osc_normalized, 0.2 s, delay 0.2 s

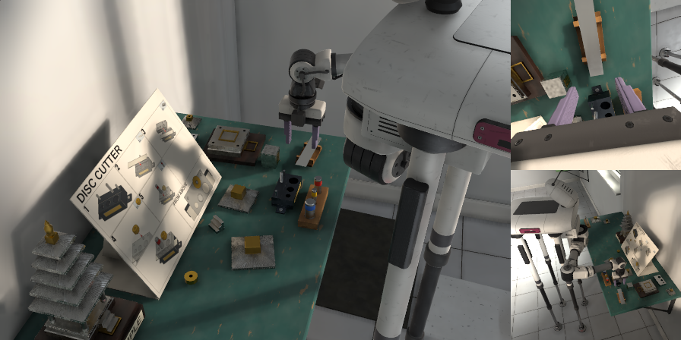R 535 -237 98, 0 0 -100, -97 -24 0, 60. Base. Camera -54 838 1021, 44 -63 -64, -84 -55 -3

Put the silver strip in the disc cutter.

[-0.001, -0.007, -0.015, 0.000, 0.000, 0.000, -0.09, 0.000, 0.000, 0.000]
